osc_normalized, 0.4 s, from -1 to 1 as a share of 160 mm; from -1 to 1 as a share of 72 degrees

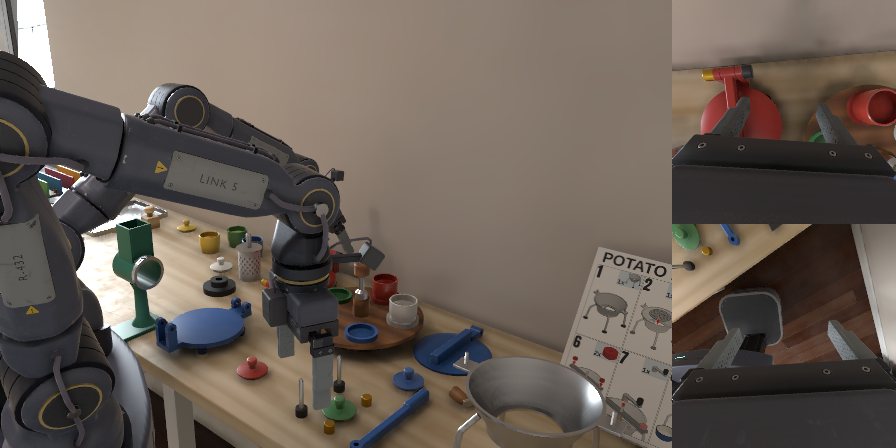R 339 -289 252, 0 0 -100, 0 -100 0, 110. L 675 368 131, 46 12 -88, 25 -97 0, 85. Base. Camera 102 -919 687, 38 86 -34, 92 -40 1

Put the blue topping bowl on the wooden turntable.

[0.000, 0.002, 0.001, 0.000, 0.000, 0.000, -1.00, -0.214, 0.561, -0.025, -0.003, 0.003, 0.065, -0.54, 0.000, 0.000, 0.000]
